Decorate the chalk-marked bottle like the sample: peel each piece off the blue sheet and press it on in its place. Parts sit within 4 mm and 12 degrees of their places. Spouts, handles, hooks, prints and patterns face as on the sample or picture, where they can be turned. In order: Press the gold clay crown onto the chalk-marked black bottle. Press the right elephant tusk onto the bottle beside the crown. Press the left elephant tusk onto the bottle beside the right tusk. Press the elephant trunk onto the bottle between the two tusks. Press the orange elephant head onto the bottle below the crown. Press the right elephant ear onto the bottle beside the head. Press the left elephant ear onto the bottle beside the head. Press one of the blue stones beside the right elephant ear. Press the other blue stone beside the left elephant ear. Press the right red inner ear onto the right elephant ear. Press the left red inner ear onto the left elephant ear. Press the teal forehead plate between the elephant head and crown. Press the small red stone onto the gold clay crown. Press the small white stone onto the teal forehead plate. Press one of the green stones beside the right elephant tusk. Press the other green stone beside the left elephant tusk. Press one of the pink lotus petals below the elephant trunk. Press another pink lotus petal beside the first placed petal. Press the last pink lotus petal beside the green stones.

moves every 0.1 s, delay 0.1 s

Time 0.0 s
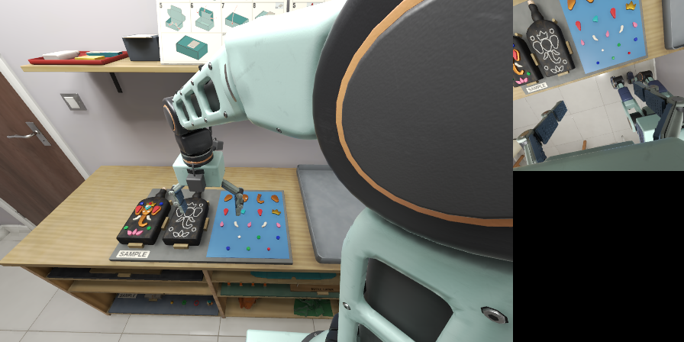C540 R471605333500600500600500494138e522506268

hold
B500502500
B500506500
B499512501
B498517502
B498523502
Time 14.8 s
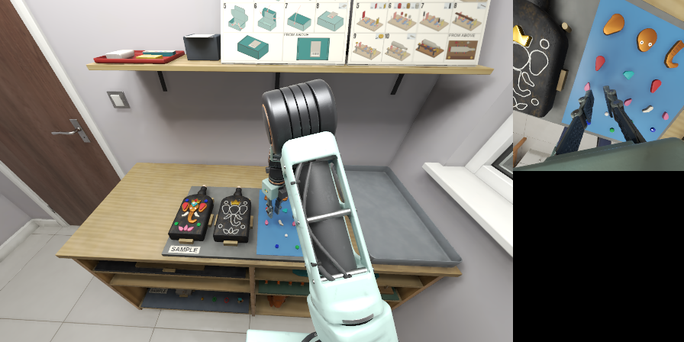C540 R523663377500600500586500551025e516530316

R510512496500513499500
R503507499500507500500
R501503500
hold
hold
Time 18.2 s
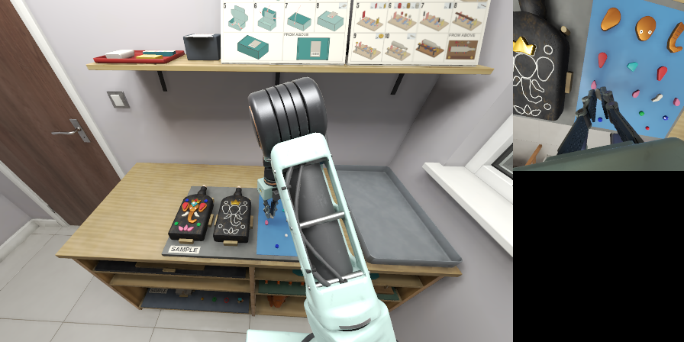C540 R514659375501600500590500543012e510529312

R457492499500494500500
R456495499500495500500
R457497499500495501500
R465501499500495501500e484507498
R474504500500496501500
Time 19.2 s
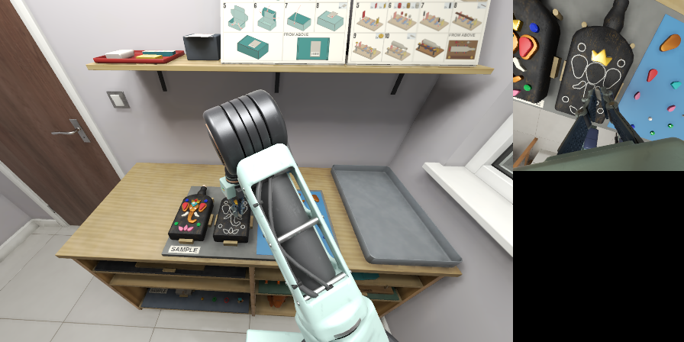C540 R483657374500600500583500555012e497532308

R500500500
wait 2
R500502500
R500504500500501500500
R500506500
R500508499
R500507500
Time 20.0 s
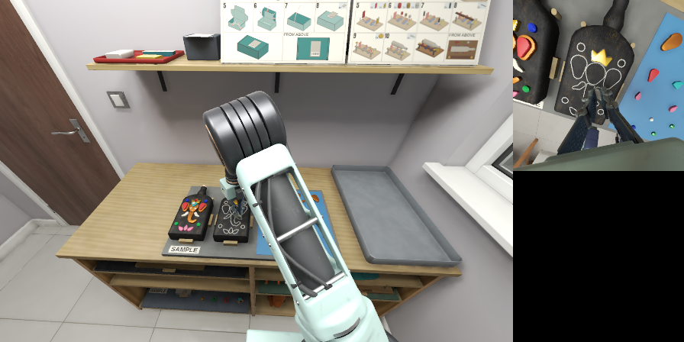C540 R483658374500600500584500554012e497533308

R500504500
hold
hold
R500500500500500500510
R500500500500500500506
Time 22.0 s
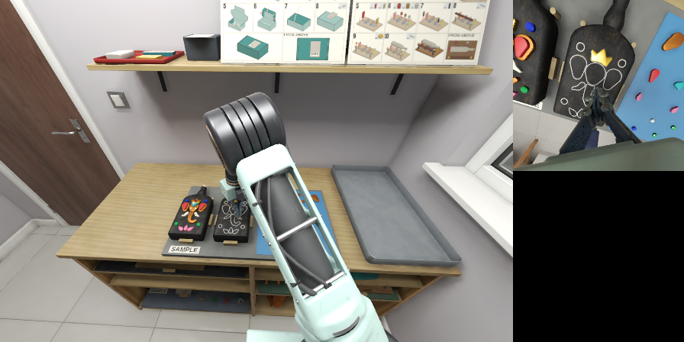C540 R483659375500600500584500554000e497533309

R518481500500504500500
R535493499500508500525
R545502500500513500500
R548505500500517500500
R547507500500518500500
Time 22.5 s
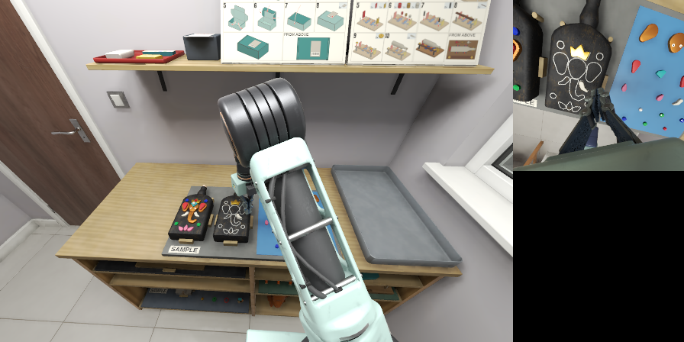C540 R496653374500600500590500544005e503528307

R548507500500519500500e511500506
R548507500500520500500
R547508500500520499500
R548510500500520499500
R547510500500520500500
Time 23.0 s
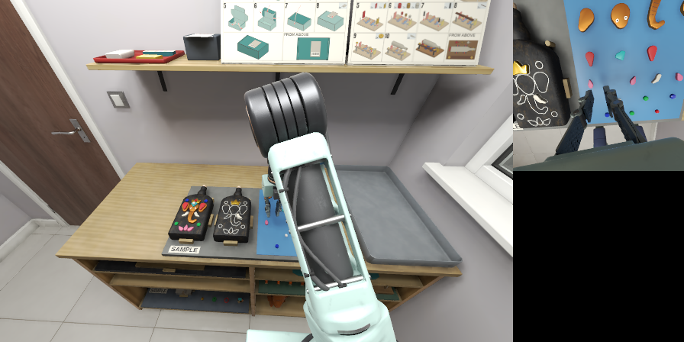C540 R522657374500600500600500509025e511528311

R547510499499520500500
R547511499499520499500
R546512500500519499500
R544512500500519500500
R536511500501516500500
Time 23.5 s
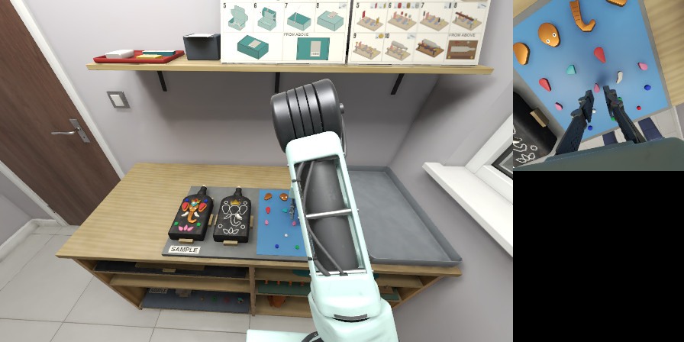C540 R548663373500600499596500472025e521532318

R527510500500513499500e507509510
R514507500500508499500e501508507
R506505500500504500500
hold
R500501500
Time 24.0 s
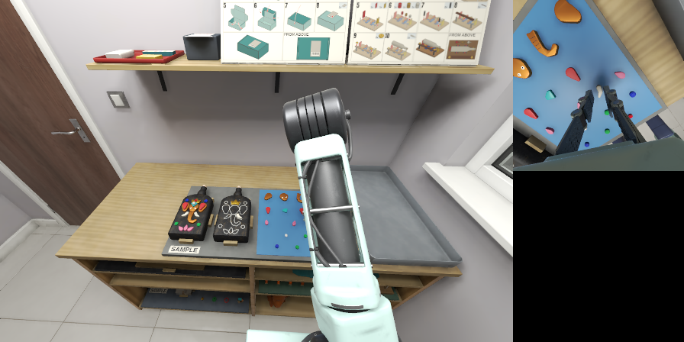C540 R560668373500600500588500452025e525536323

hold
hold
hold
R500504500
R500508500
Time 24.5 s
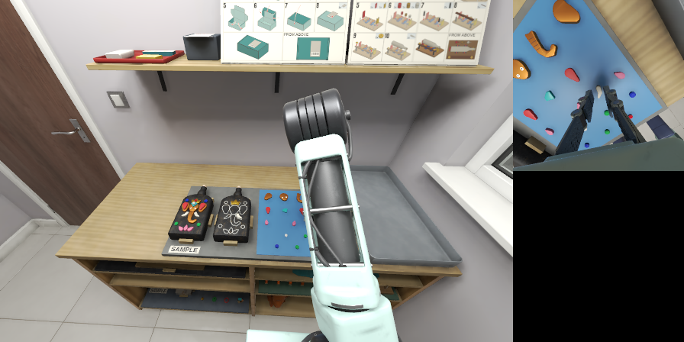C540 R560668373500600500588500452025e525536323

R501510500
R500510500
R500508500
R500505500
R500502500
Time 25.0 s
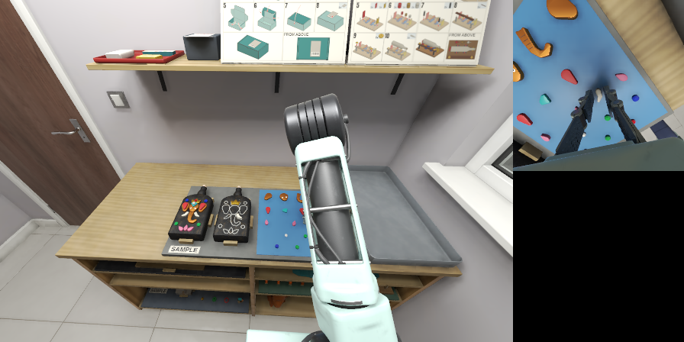C540 R560673373500600500588500452025e526539325

hold
hold
R500501500500500500497
R500500500500500500493
hold
R500499500500500500490
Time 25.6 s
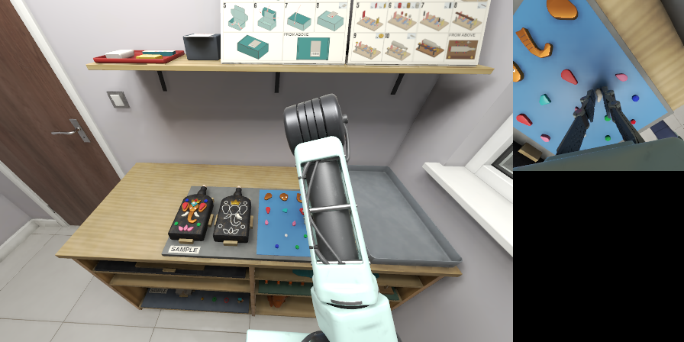C540 R560673373500600500588500452018e526539325

hold
hold
hold
hold
hold
R500496500
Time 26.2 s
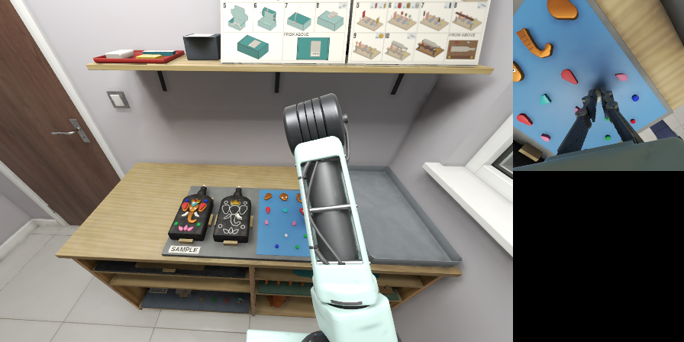C540 R560673373500600500588500452012e526539325

R497492500500501500500
R488488500500502500500
R477486500500502500500
R465485500500502500500
R456485501500502500500
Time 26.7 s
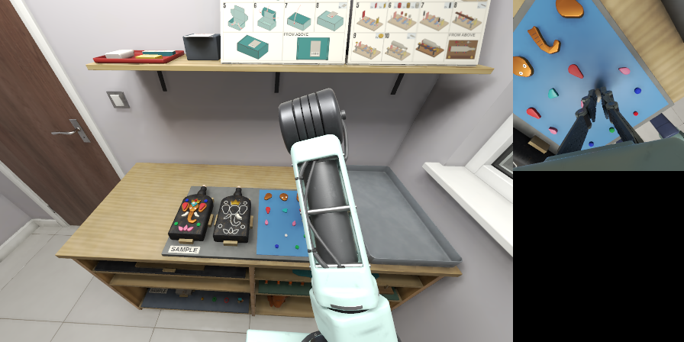C540 R555668373500600500587500450012e522535322

R451486501499503500500
R450487501499503500500e469495484
R450488501500502500500
R449489500500502500500
R450490500500503500500
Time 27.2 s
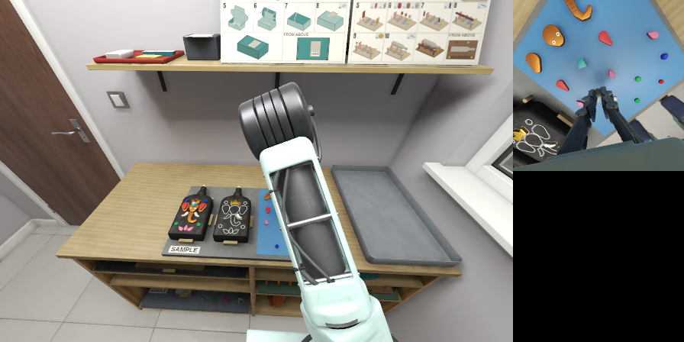C540 R529660374500600500584500446012e507532313

R449490501
R450491501500502501500
R449492501500503501500
R449494501e476507489
R449495501500502500500
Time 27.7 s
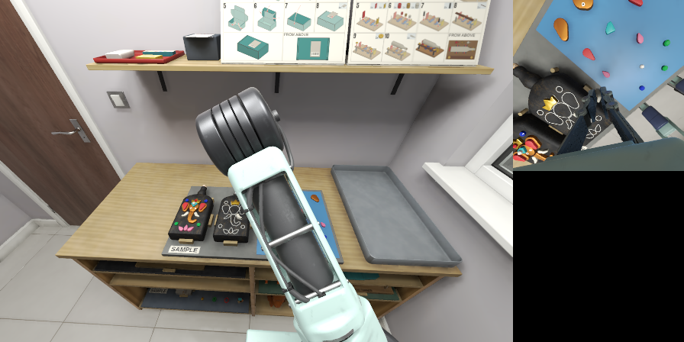C540 R501655374500600500581500442012e495532305

R451497500500503500500
R455500500
R463503501500502501500
R473506500
R486507500500501501500
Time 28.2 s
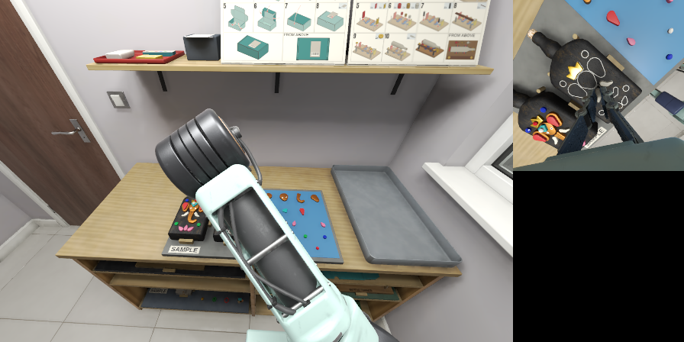C540 R476654375501600500579499438012e484537302

R494506500
hold
hold
hold
hold
hold
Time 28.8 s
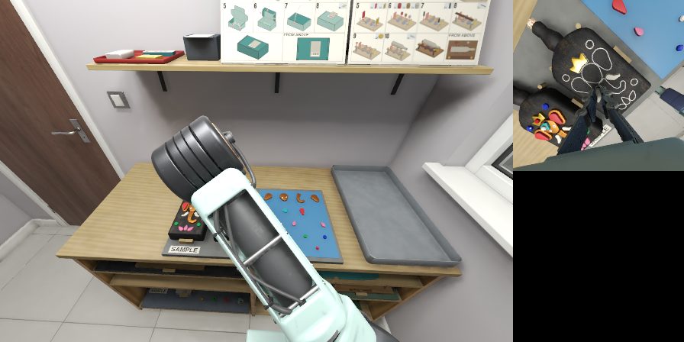C540 R472656375500600500578500438012e482539302

R500502500
R501504500
R501507500500501500500
R500508500
R500507500
R500504500
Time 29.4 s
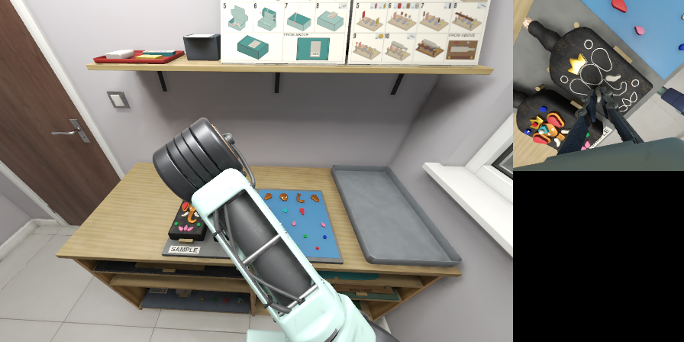C540 R472659375500600500578500437012e482541303

R500502500
hold
hold
R500501500500500500510
R500501500500500500506
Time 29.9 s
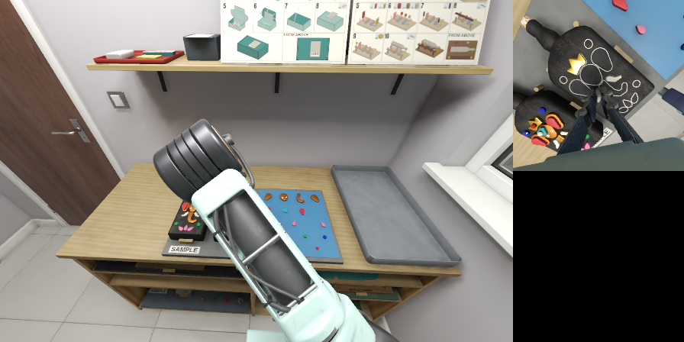C540 R472660375500600500578500437012e481541303

hold
hold
R501498500
R501493500
R500491500500500500482
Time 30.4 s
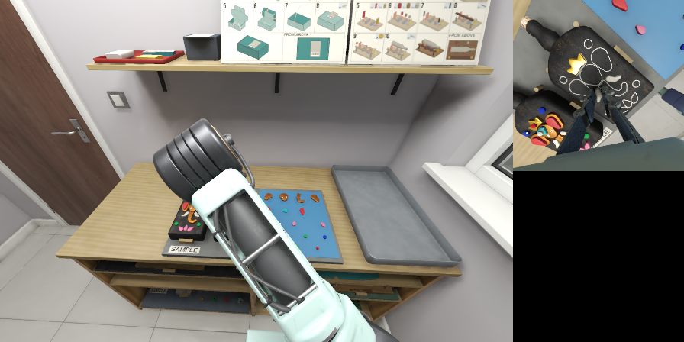C540 R472659375500600500578500437018e482541303

hold
hold
hold
R500502500
R500507500
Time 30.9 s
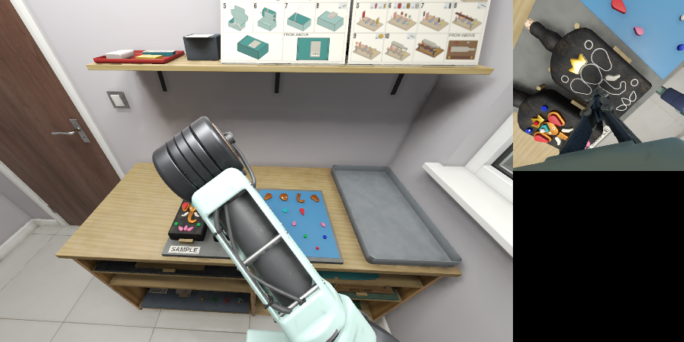C540 R472658375500600500578500437000e482540302

R500508500
R500505500
hold
hold
R500492500
R502480501
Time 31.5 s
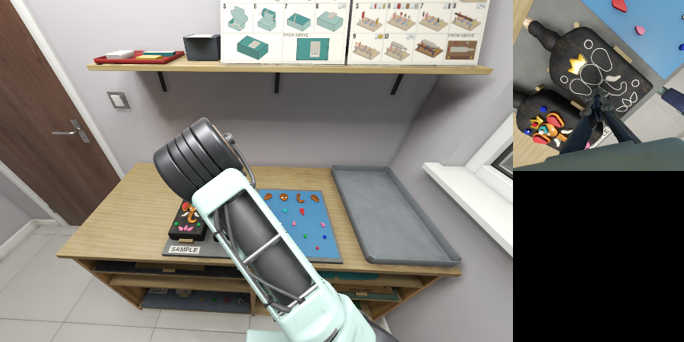C540 R472659375500600500578500437000e482540303

R516481507500502500500
R532492514500505500540e509499508
R544502520500508500540
R547505520500510500540
R548506520500512500540
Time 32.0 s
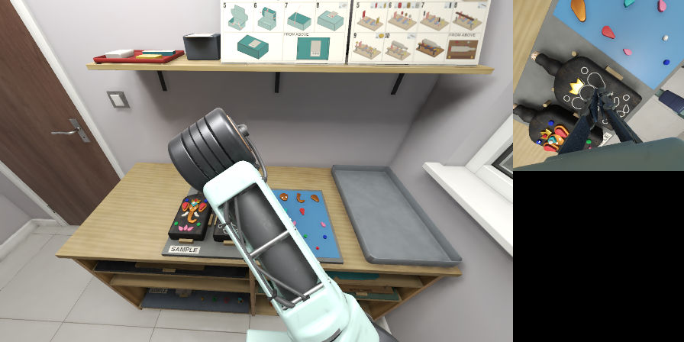C540 R487653381500600500572500430010e487538305

R547507520500512500540
R548507521500512499540
R548507521500512499530
R547508521500513500500
R547509520500513500500
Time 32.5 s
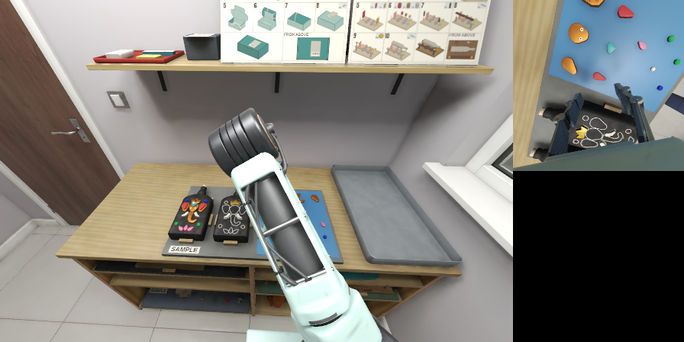C540 R513657392500600500554500416075e496543317

R548509520501512500500e519517522
R548509520501512500500
R547510520500513500500
R546511520500513500500
R545511519501512500500
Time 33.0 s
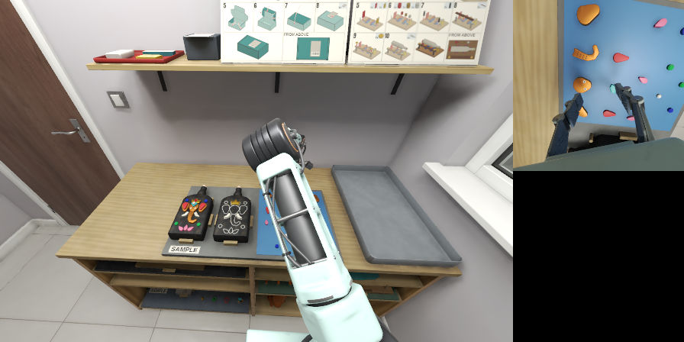C540 R539662403500600499532499405075e508552330

R542511518501512499500
R534510514501510499500
R524509511501508500500
R514506506501505500500
R506505502500503500500
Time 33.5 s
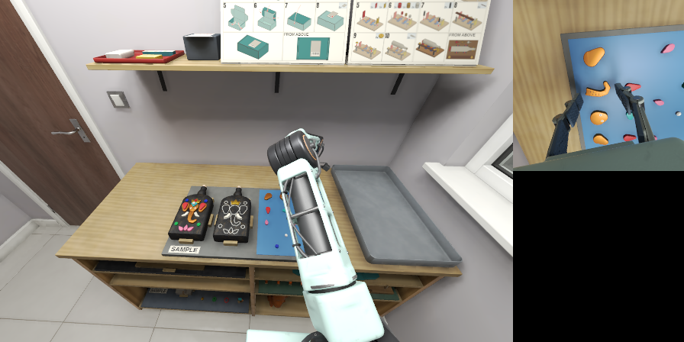C540 R557667411500600500514500401075e522563338

R501502501
hold
hold
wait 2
R500504500
R500509500
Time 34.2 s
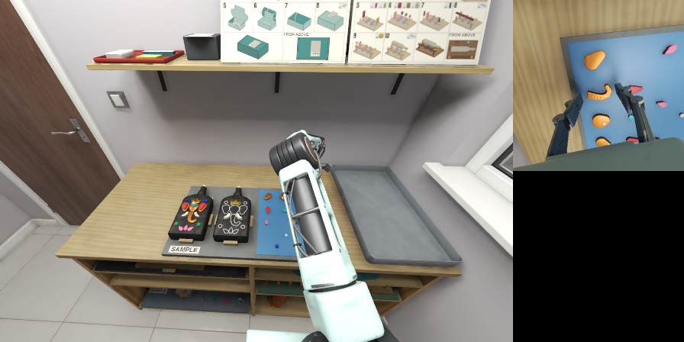C540 R558668411500600500512500401075e523565339

R500511500
R500510500
R500507500
R500505500
hold
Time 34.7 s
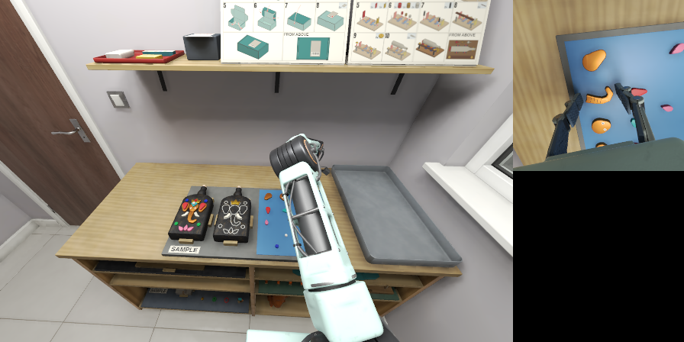C540 R558673411500600500512500401075e523567340

R500503499500500500500
hold
hold
R500500500500500500497
R500498500500500500492
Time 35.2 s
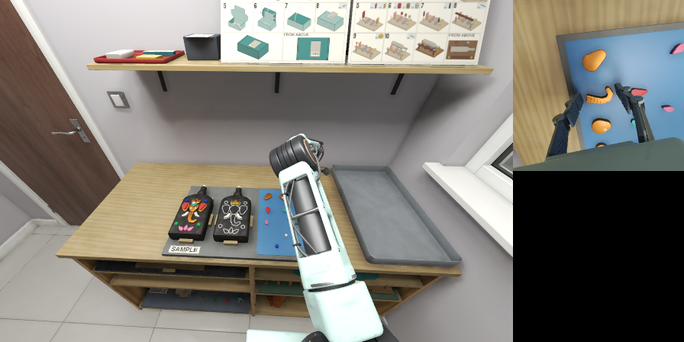C540 R558673411500600500512500401075e523567340

R500498500
hold
R500499500500500500490
hold
hold
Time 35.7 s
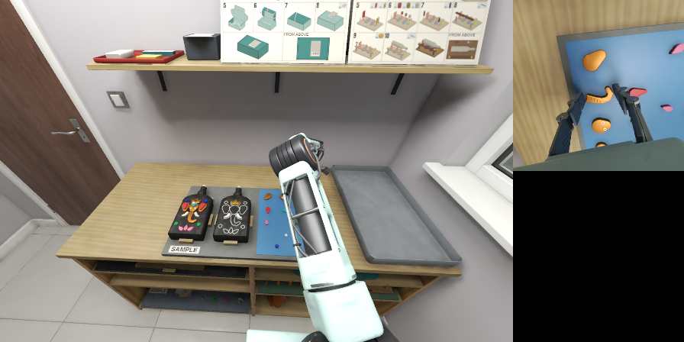C540 R558672411500600500512500401062e523566339

hold
R500500500500500500494
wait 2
R500496500
R499491499
R493485496500499500500
R484482492499498500500e485485492
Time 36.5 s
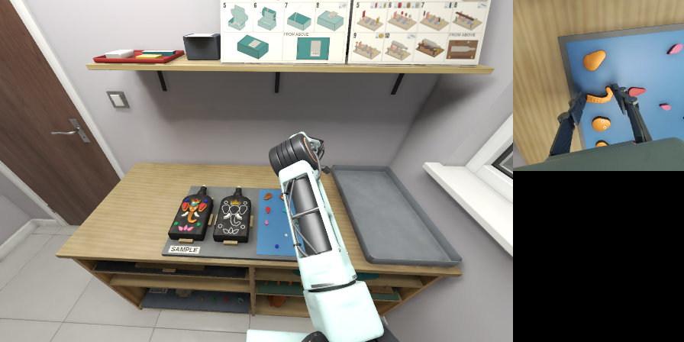C540 R558670411500600500512500401061e523565339

R472481486499497500500e475481487
R462484480500497500500
R456486477500496500500
R455488476499496500500
R456490477499496500500
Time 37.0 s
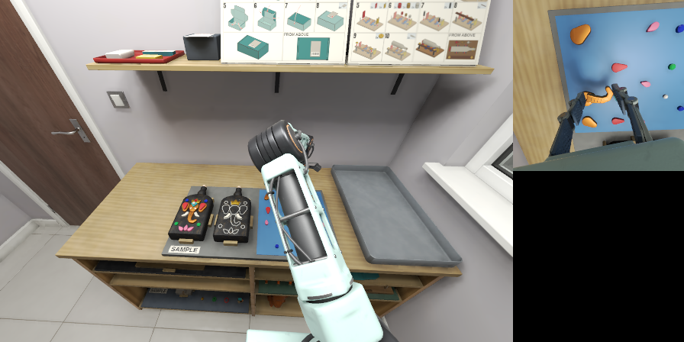C540 R542661403500600501518501402061e510553331

R455491477499496500500
R455492476499496500500
R456494476499496500500
R455495476499496500500e476489476
R455495476499496500500e476491475
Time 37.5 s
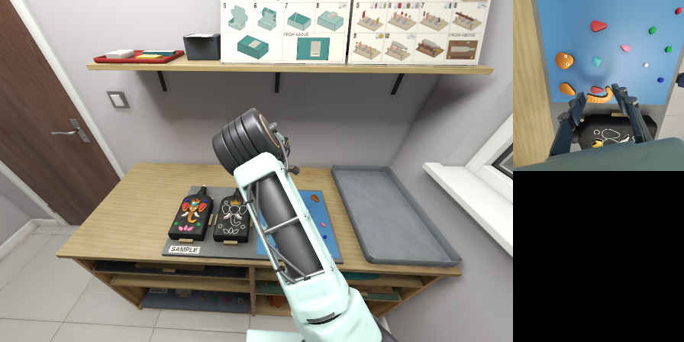C540 R517657390500600500525500403061e496542317

R455496477500496500500
R456496477500496500500
R456498477499496500500
R459499478499496500500
R467501482500497500500
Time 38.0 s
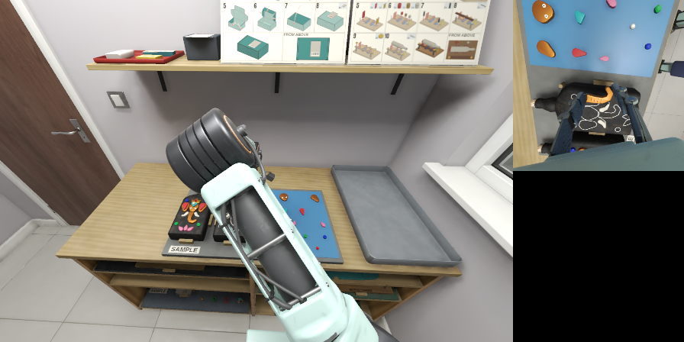C540 R492655377500600500532500405061e485538304

R476502487500498501500
R485503493
R493503497499499500500
hold
R500501500
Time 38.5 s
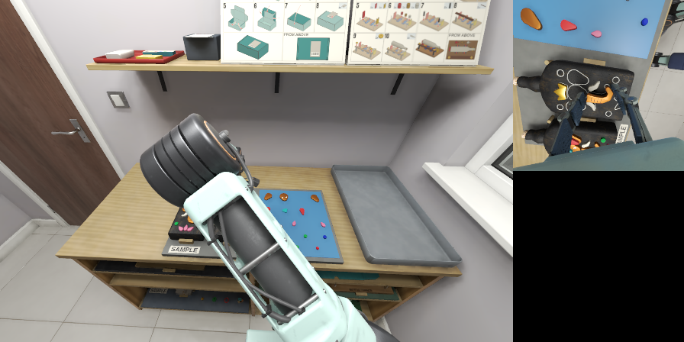C540 R481656371500600500536500407061e481537298

hold
hold
hold
R500502500
R500504500
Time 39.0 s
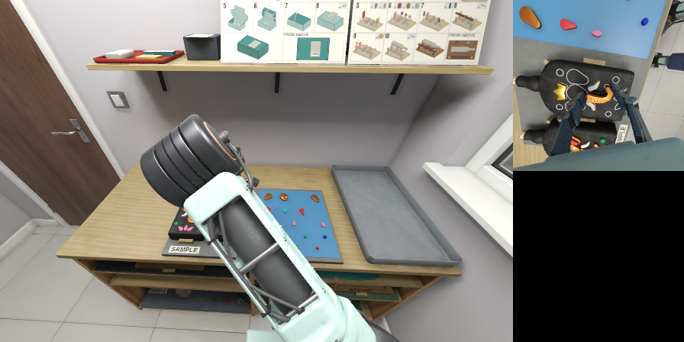C540 R481656371500600500536500407061e481537299

R500507500
R500508500
R500507500501500500500
R500504500
hold
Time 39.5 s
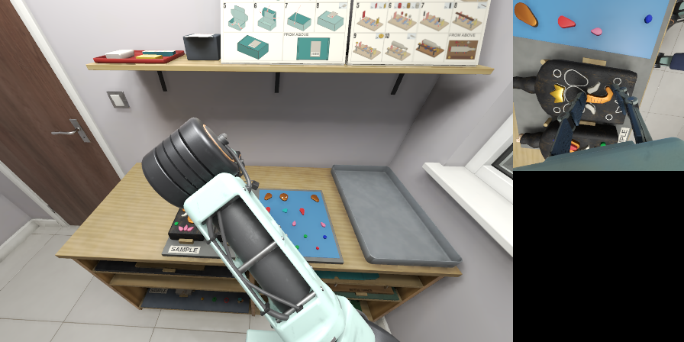C540 R481660371500600500536500407061e480539300

hold
R500501500500500500510
R500501500500500500506
hold
hold
R500496500
